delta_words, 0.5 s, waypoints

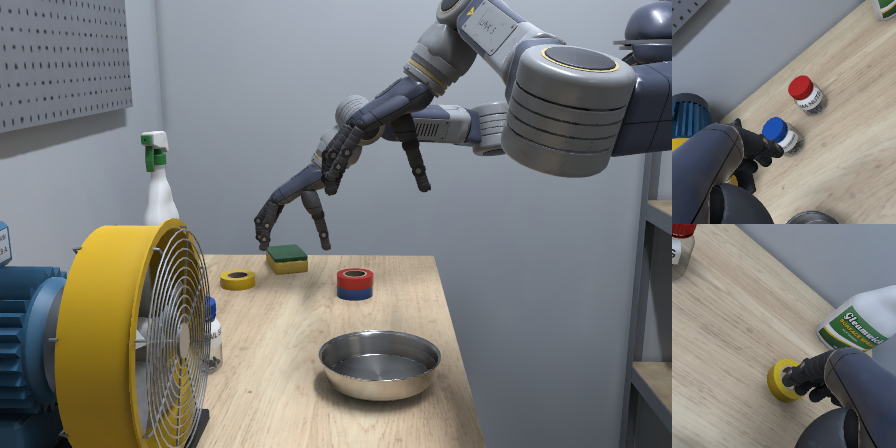R -75 309 1170, 0 100 0, -100 0 8, 92, tips 15 -7 124, 21 100 126, 3 101 126, -13 100 122, -28 100 105. L 52 158 896, 0 100 0, 100 0 -6, 96, tips 15 12 123, 21 -106 124, 4 -106 125, -13 -107 122, -28 -104 102. Camera 396, 0 23 97, 100 1 0

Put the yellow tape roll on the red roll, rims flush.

R left 97 down 30 away 28 cw 1 close 1t500501500i500500500m500500500r500500500l500500500 L right 0 tipaway 0
